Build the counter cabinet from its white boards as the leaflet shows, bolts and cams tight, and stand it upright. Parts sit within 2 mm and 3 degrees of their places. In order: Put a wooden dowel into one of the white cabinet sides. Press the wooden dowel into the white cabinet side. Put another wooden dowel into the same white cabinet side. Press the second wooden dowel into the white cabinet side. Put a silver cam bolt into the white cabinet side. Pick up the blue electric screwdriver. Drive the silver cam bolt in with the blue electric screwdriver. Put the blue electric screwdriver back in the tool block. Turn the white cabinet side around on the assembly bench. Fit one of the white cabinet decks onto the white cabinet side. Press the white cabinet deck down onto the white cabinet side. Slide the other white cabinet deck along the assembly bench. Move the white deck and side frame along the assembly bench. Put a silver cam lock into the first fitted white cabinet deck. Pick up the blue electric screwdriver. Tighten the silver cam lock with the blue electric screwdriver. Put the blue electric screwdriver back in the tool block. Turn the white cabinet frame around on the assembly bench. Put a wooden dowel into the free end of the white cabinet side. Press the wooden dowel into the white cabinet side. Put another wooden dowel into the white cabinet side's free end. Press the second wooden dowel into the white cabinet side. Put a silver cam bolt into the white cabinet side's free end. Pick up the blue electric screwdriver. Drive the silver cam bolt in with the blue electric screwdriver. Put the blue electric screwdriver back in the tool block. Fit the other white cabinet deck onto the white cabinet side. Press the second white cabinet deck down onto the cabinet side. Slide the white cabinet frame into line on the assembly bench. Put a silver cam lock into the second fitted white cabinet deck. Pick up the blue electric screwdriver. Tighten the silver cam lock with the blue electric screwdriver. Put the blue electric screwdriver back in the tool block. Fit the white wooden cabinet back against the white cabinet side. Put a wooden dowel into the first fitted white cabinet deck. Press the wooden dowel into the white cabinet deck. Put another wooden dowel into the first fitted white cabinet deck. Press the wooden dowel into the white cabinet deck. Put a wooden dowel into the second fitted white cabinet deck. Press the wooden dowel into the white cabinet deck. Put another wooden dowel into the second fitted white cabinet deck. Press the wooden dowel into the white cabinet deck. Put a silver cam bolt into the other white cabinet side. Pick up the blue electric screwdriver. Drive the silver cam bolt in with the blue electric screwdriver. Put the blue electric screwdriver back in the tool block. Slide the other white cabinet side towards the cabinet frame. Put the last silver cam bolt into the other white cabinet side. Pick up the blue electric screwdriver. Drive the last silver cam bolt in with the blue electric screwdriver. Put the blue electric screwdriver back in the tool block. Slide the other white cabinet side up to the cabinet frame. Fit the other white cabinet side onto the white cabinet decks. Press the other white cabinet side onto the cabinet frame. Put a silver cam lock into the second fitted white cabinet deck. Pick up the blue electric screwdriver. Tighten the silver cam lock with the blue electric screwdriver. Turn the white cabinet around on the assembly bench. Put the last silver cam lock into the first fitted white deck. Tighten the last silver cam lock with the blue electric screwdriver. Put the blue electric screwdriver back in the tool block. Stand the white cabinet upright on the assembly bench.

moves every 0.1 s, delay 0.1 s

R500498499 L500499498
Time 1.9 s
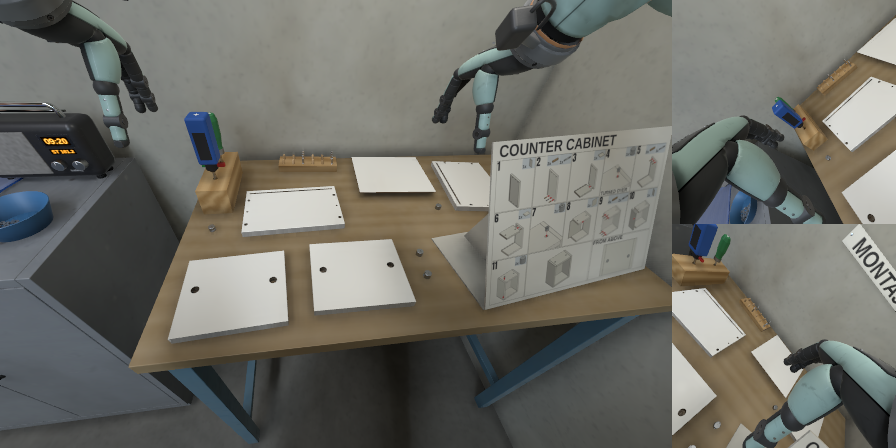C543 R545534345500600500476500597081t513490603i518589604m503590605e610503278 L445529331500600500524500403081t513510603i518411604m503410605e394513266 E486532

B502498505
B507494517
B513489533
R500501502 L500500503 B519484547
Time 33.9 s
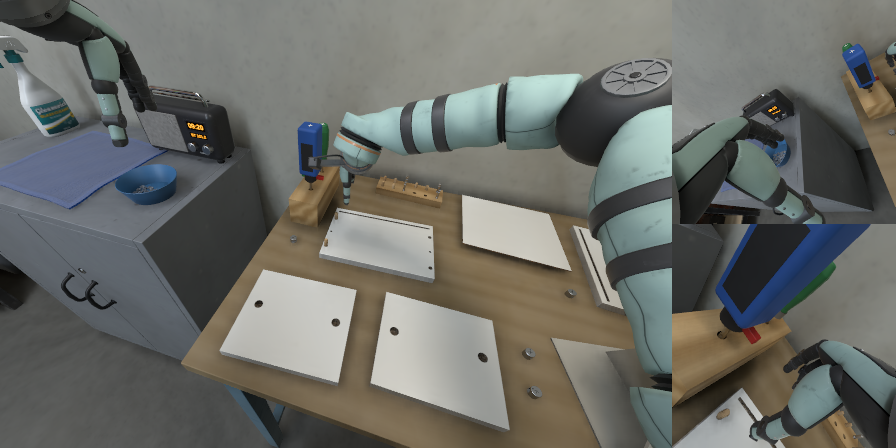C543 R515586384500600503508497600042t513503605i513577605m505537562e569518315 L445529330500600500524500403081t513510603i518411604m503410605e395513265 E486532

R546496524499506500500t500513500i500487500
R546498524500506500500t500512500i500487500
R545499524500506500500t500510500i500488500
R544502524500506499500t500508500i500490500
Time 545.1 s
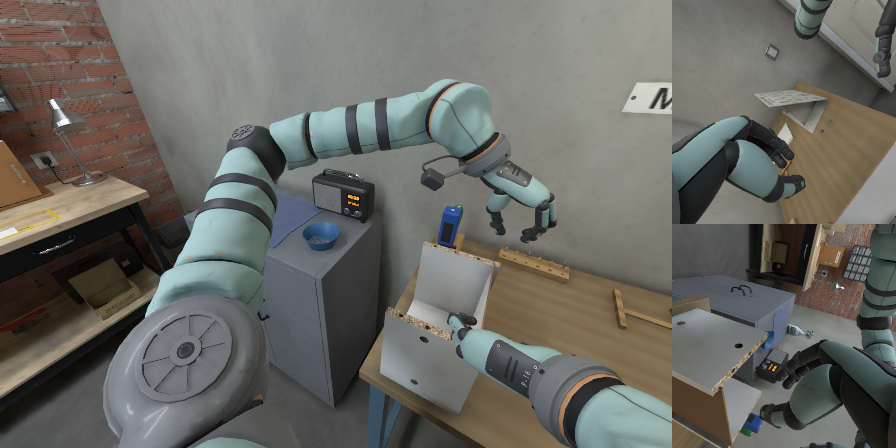C533 R545574305544557569416499554030t512517605i517560605m503560606e603572227 L565557336522596514421510561020t513477604i517445605m503445605e468530355 E553531

hold
B503500494
L500499498 B509499483
B515497470
B520496459
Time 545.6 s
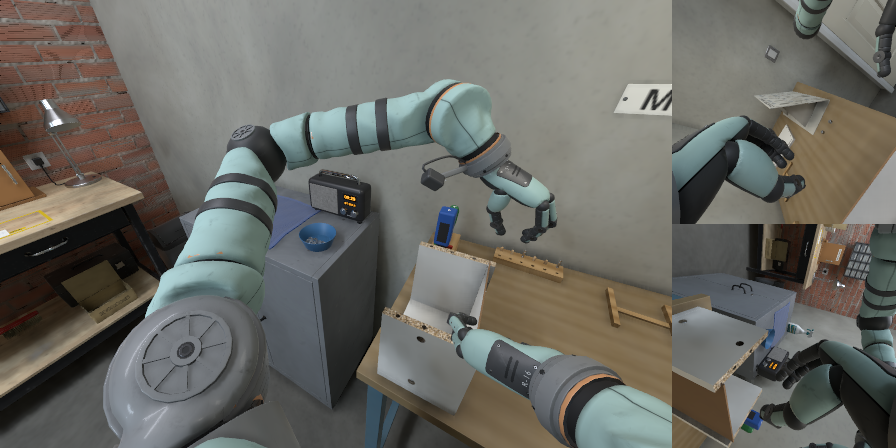C533 R545573305545556569416500554030t512517605i517560605m503560606e606572226 L566557336523596514421510561020t513477604i517445605m503445605e473530357 E553531

B525495448
B530494439
B534493433
B536492428
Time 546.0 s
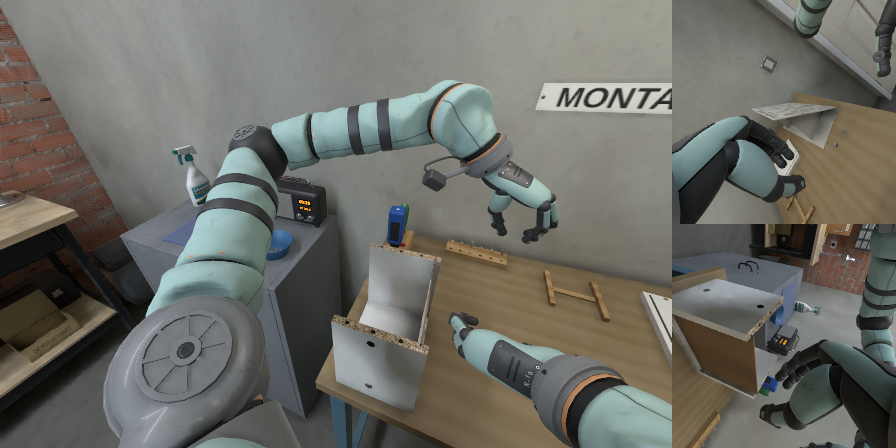C533 R545574304544557569416499554030t512517605i517560605m503560606e605572224 L566557336522596514421510561020t513477604i517445605m503445605e474530357 E553531

B537492425
B537492424
B536492426
B535492429
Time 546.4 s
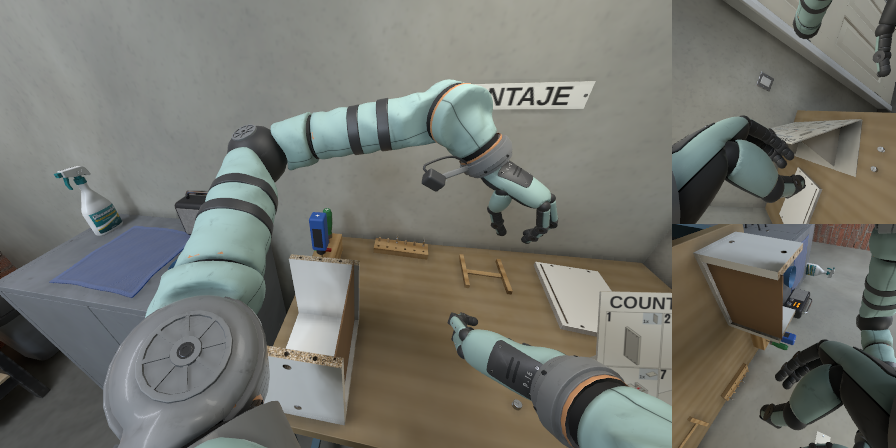C533 R545574304544557569416499554030t512517605i517560605m503560606e605572224 L565557336522597514421510561020t513477604i517445605m503445605e473530357 E553531

B533493434
B529494441
B524495450
B519496461
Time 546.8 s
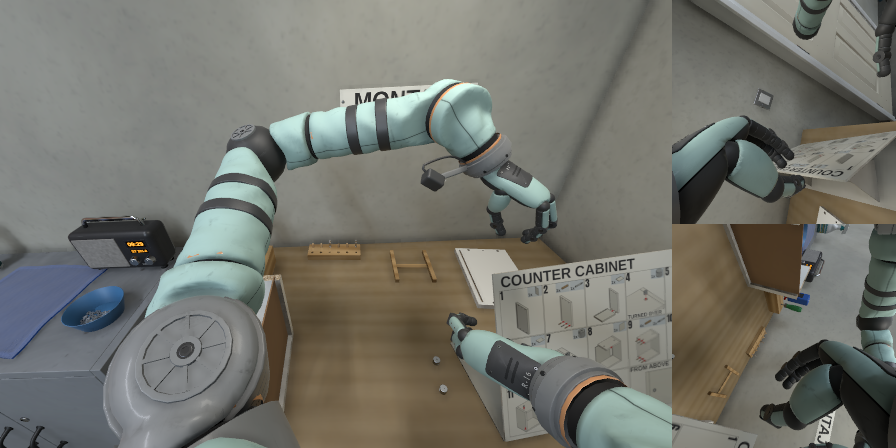C533 R544574304544557569416499554030t512517605i517560605m503560606e603572225 L565557336522597514421509561020t513477604i517445605m503445605e470530356 E553531

B514497473
B508499485
hold
hold
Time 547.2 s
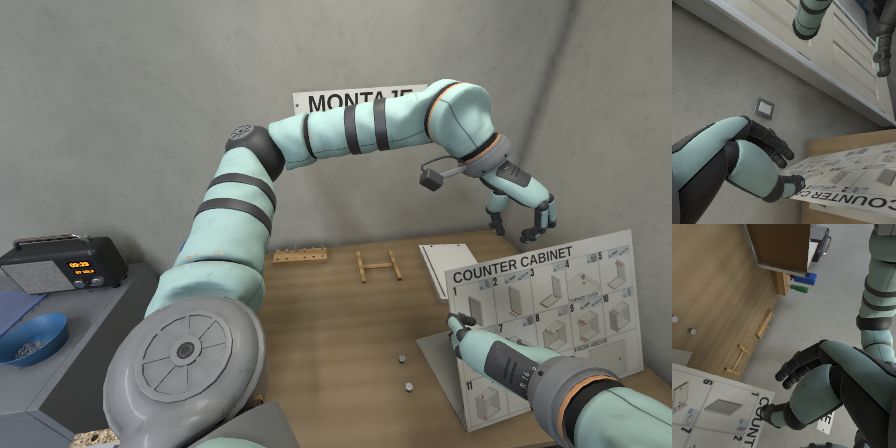C533 R544574304544557570416499554030t512517605i517560605m503560606e602572227 L564557336522597514421509561020t513477604i517445605m503445605e466529355 E553531

hold
hold
hold
hold
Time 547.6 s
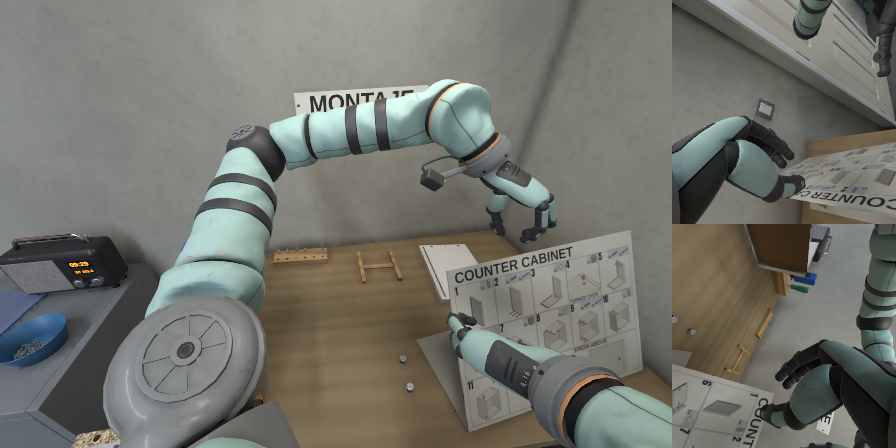C533 R545574304544557569416500554030t512517605i517560605m503560606e604572227 L565557336523596514421510561020t513477604i517445605m503445605e468530356 E553531

hold
hold
hold
Lt500501500i500499501
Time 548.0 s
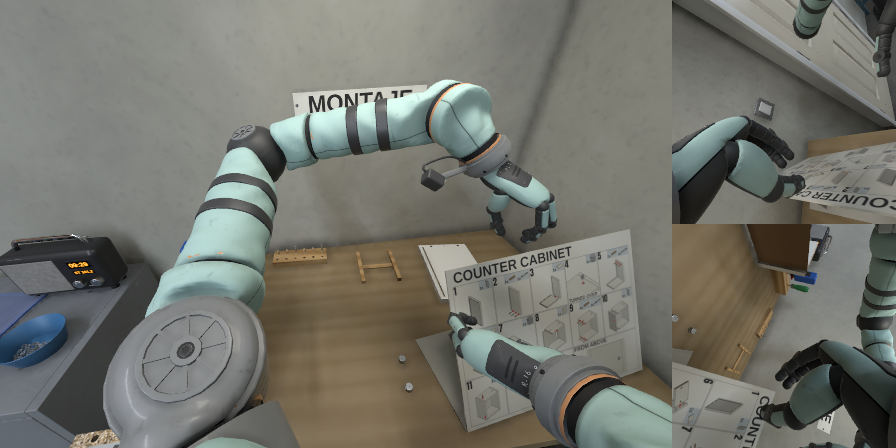C533 R545574304544557569416499554030t512517605i517560605m503560606e603572227 L565557336522596514421510561020t513477604i517445605m503445605e467530355 E553531

Lt500507501i501491502m500495501
Lt500519502i502479502m501484502
Lt500528500i502474500m501473501
Lt500528498i502477498m502471499
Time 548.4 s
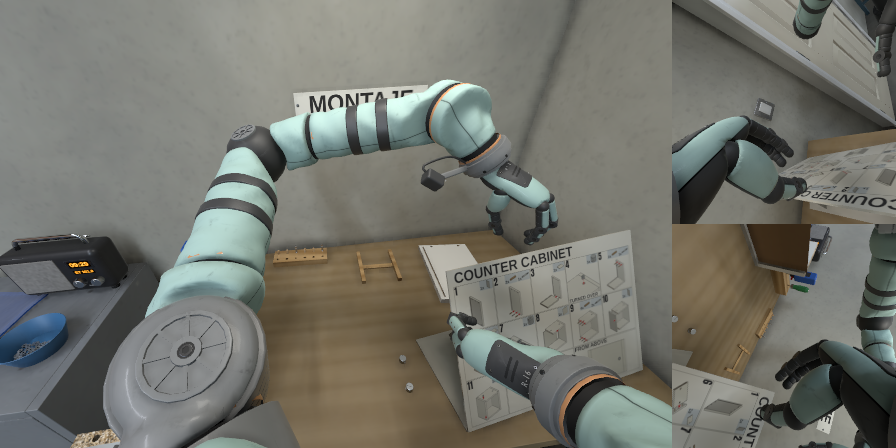C533 R545574304544557569416499554030t512517605i517560605m503560606e603572227 L565557336522596514421510561041t512487606i519431607m504436607e468530355 E553531

Li501484497
hold
hold
hold
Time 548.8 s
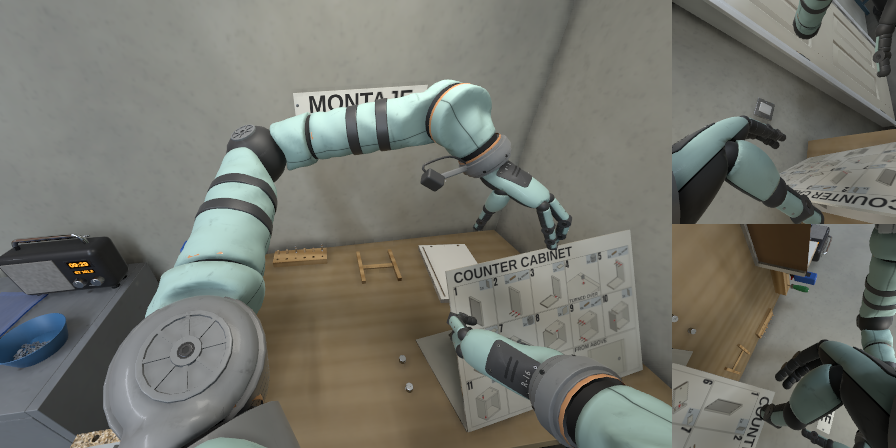C533 R545574304544557569416499554030t512517605i517560605m503560606e603572227 L565557336522596514421510561081t512510603i520411604m505411605e468530356 E553531

L494500505499494500500t500492501i500505501m500505500
L486503514498487501500t500486501i500511501m500510500
L475510524497484501500t500485501i500512501m500512500
L466517532497483501500t500488500i500512500m500512500
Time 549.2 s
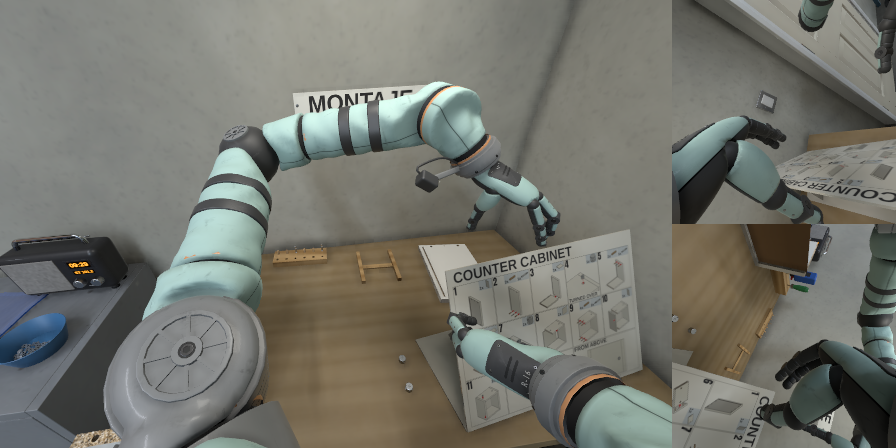C533 R544574305544557569416499554030t512517605i517560605m503560606e603572227 L561559341520597514414510550070t513501605i520419606m505417605e459530355 E553531

L463522536497483501500t500489500i500511500m500512500
L464523537497484501500t500487500i500511500m500512500
L465524536497485501500t500487500i500511500m500512500
L465524535497485502500t500489500i500511500m500512500
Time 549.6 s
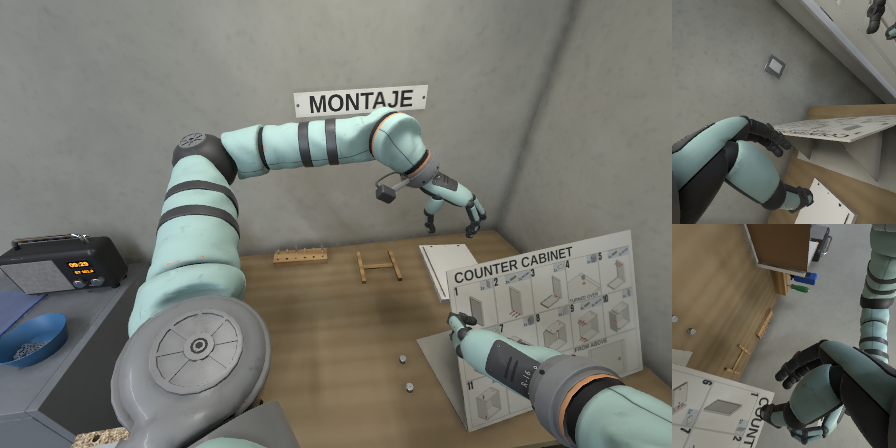C533 R545574304544557569416500554030t512517605i517560605m503560606e604572226 L545569357516598514404511527043t513487605i520432606m505432605e443531351 E553531

L465524535498486502500t500490500i500512500m500512500
L465525535498486501500t500498499i500502499m500502499
L465525536498486501500t501492498i500505499m500504499
L465525536498486501500t500498500i500504500m500504500
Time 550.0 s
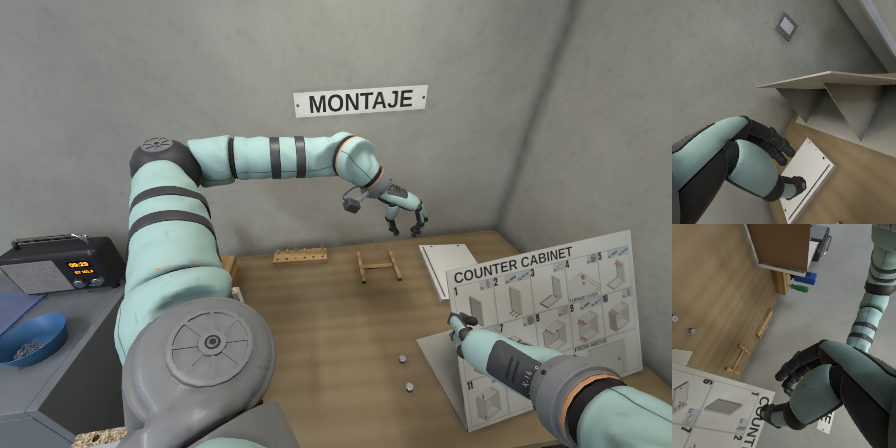C533 R545574304544557569416499554030t512517605i517560605m503560606e603572226 L530581374511599512401511505023t513478604i520442605m505442605e433531346 E553531

L465526535498487501500t500496500i500504500m500504500
L465526535498487501500t501492498i499505499m500505499
L465525536498486501500t500501500i500501500m500501500
L465526535498486501500t500496499i500503499m500503499
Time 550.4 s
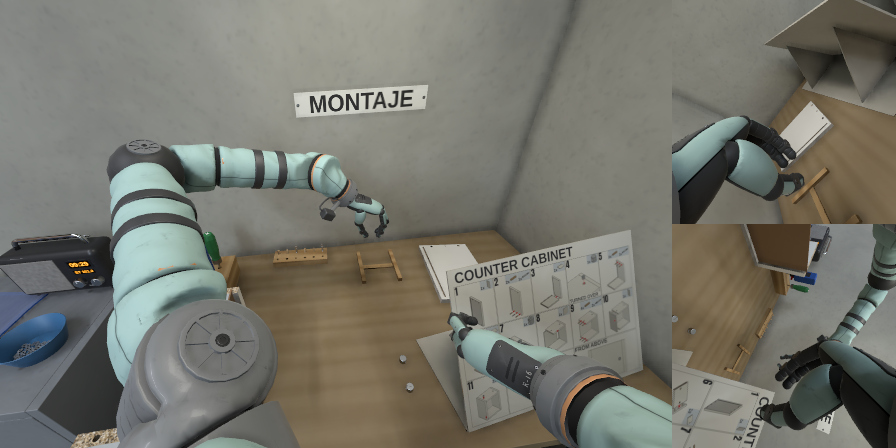C533 R545574304544557569416499554030t512517605i517560605m503560606e604572226 L514593390508599510402509484012t513471603i519447605m505447605e430531344 E553531

L466526535498486501500t499504502i501499501m500499501
L466526535498486501500t500497500i500501500m500502500
L466527535498486502500t500503501i500498501m500499501
L466528534498486502500i500499500
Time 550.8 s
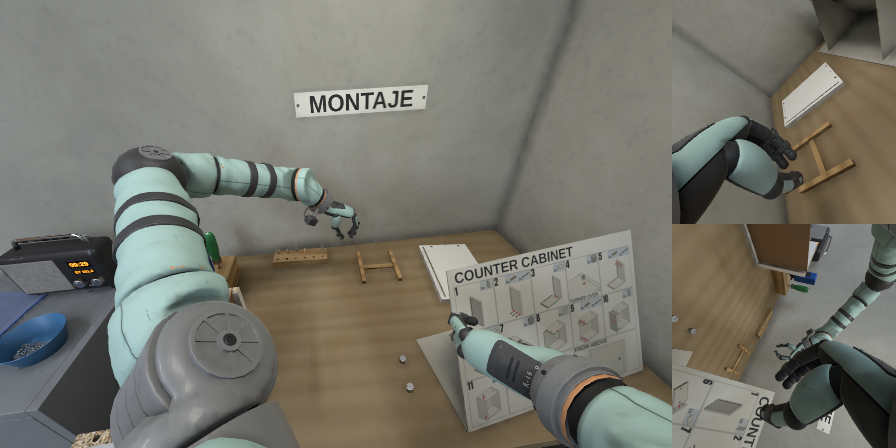C533 R545574304544557569416499554030t512517605i517560605m503560606e604572226 L499605406505600507407507464012t513472604i520447605m505448605e432535346 E553531

L466528534498486501500
L467529534498485501500t500502500m500499500e514520512
L468530533498484501500e517524514
L470529532498484501500
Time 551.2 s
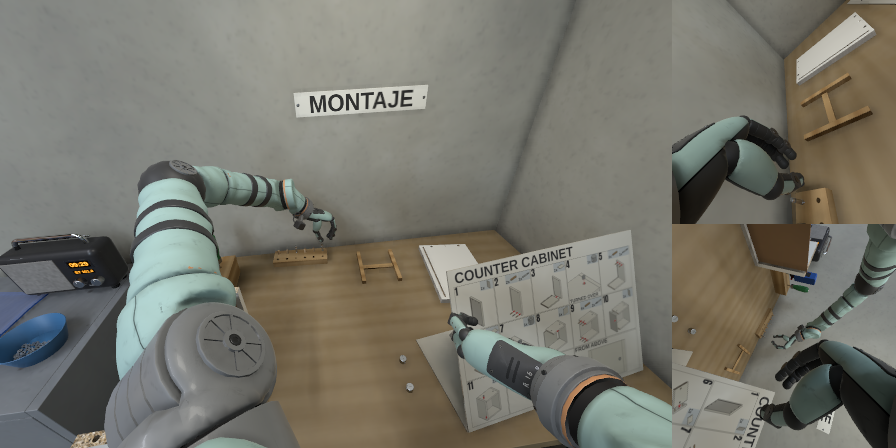C533 R545574304544557569416499554030t512517605i517560605m503560606e604572226 L484619422502600503417503444015t513474604i520446605m505447605e437543350 E553531

L477527524498485501500
L485522515498487501500
L493511506499492501500
hold
